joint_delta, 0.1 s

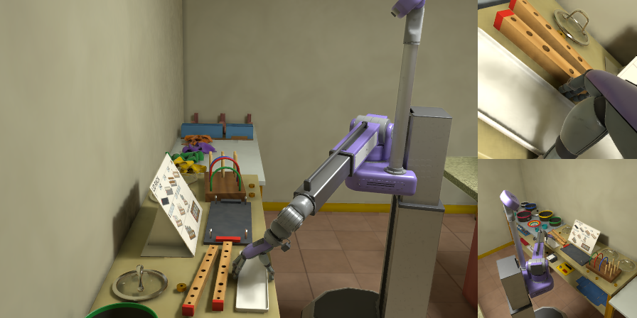R joints -69 79 296 -35 -62 70, 431 749 855, 0 0 -100, 98 19 0, 93, tips 15 -13 120, 21 105 118, 4 108 122, -13 110 118, -29 103 98. Torso joints 707. Base. Camera 204 2044 1659, 20 -93 -29, -98 -22 2

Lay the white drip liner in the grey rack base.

R500500500500500500498t500509501i500495502m500495501r500492502l500496502
